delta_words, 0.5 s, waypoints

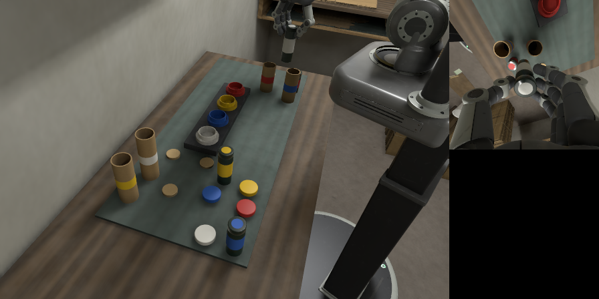R 267 468 1179, -1 100 1, -70 -1 72, 37, tips 0 -30 175, 30 25 177, 0 31 178, -30 25 177. Base. Camera 720, 3 67 74, 100 -5 0

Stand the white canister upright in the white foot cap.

R left 99 up 16 near 140 tipaway 0 close 15t500505498i500500500m500493499r500500500 B500500500
